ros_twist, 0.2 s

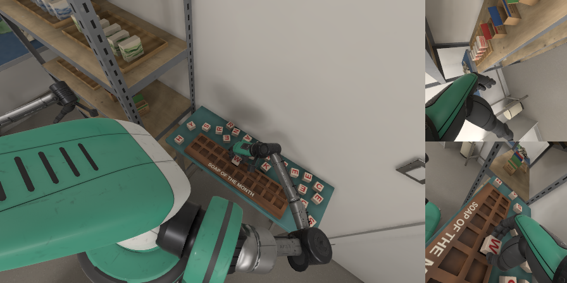R 419 -191 55, 1 1 -100, 28 96 1, 31, tips 15 23 124, 24 69 125, 6 69 125, -10 43 56, -22 42 51. L 266 546 220, -43 57 -70, -90 -35 27, 96, tips 15 12 123, 21 -106 124, 4 -106 125, -13 -107 122, -28 -104 102. Base. Camera -17 -186 879, 50 14 -85, 35 -94 5

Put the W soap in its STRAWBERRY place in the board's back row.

right_twist: {linear: {x: -0.001, y: 0.001, z: -0.023}, angular: {x: 0.00, y: 0.00, z: 0.00}}
right_gripper: {position: 0.017}
right_thumb: {thumb_x: 0.000, thumb_y: 0.000, thumb_z: 0.000}
right_index: {index_x: 0.000, index_y: 0.000, index_z: 0.000}
right_middle: {middle_x: 0.000, middle_y: 0.000, middle_z: 0.000}
right_ring: {ring_x: 0.000, ring_y: 0.000, ring_z: 0.000}
right_little: {little_x: 0.000, little_y: 0.000, little_z: 0.000}
left_twist: {linear: {x: 0.000, y: 0.000, z: 0.000}, angular: {x: 0.00, y: 0.00, z: 0.00}}
left_gripper: {position: 0.096}
left_thumb: {thumb_x: 0.000, thumb_y: 0.000, thumb_z: 0.000}
left_index: {index_x: 0.000, index_y: 0.000, index_z: 0.000}
left_middle: {middle_x: 0.000, middle_y: 0.000, middle_z: 0.000}
left_ring: {ring_x: 0.000, ring_y: 0.000, ring_z: 0.000}
left_little: {little_x: 0.000, little_y: 0.000, little_z: 0.000}
cmd_vel: {linear: {x: 0.000, y: 0.000}, angular: {z: 0.00}}
